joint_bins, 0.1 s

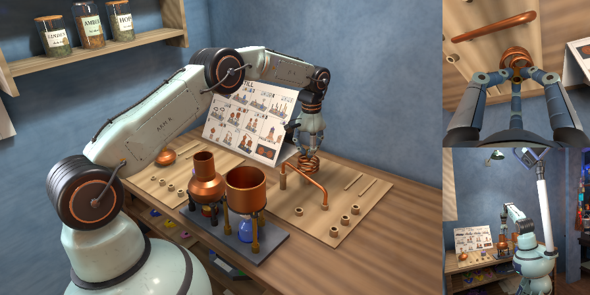R joints 97 62 52 8 67 -55, -110 -678 914, 0 -1 -100, 69 -72 1, 13, tips 0 -14 146, 13 8 146, -13 7 146. Torso joints 274. Base. Camera -579 149 1472, 64 -59 -49, -71 -70 -8

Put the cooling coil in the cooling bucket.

128 126 127 128 131 128 0 128 128 128 128 128 128 128 128 128 128 128 128 128
